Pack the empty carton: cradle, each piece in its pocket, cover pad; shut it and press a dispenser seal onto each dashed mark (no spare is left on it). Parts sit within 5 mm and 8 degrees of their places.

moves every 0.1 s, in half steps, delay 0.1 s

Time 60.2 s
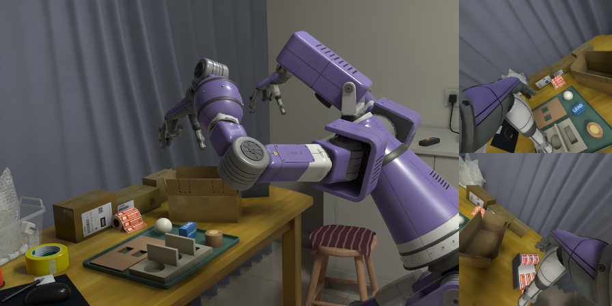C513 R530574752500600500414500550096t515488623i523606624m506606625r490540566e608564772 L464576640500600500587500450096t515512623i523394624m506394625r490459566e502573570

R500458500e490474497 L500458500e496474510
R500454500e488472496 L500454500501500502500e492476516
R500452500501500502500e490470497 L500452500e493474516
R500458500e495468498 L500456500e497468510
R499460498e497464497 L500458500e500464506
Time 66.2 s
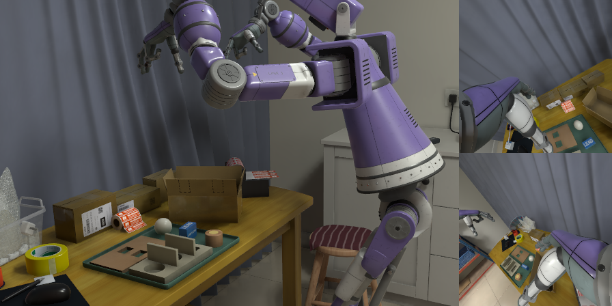C513 R511524745507550414404526507096t515488623i523606624m506606625r490540566e591538800 L450529664500600500589500455096t515512623i523394624m506394625r490459566e493534605

R508428474413500492500e517540500
R501418485404502484500e516538499
R490412497396504474500e514536497
R479414512391506466500e509534497
R465432527391506455500e507534496
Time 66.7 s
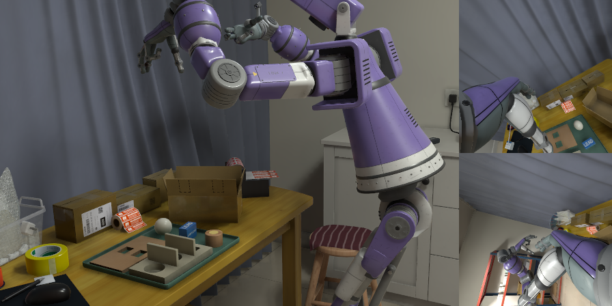C513 R509498742504460409410538479096t515488623i523606624m506606625r490540566e594548800 L450529664500600500589500455096t515512623i523394624m506394625r490459566e493534605

R451454542390504445500e504532494
R439482557390504438500e504528494
R427520565389504430500e504530494
R423558566392502425500e504530492
R424598562392502419500
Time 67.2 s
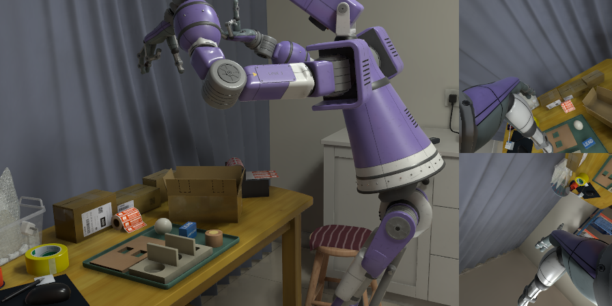C513 R490496761456411486435543437096t515488623i523606624m506606625r490540566e595556798 L450529664500600500589500455096t515512623i523394624m506394625r490459566e493534605

R435634550394502414500
R452664540398504412500e511526494
R474680534402508411500e514528493
R498668532411508419500e520526491
R520642533422508432500e525522493
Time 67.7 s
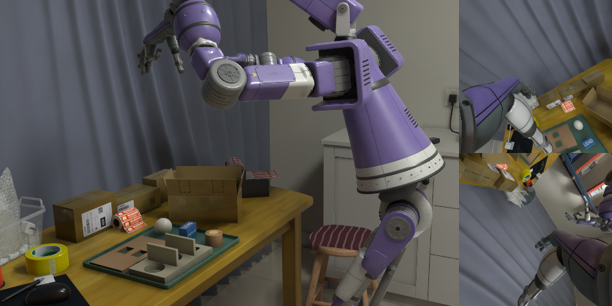C513 R478542775411489545454510412096t515488623i523606624m506606625r490540566e599564796 L450529664500600500589500455096t515512623i523394624m506394625r490459566e493534605

R531624536427508441500e530520494
R538598531433508451500e528518495
R542580524434506457500e530514494
R546570512440504461500e528514495
R548556505441502465500e528512495
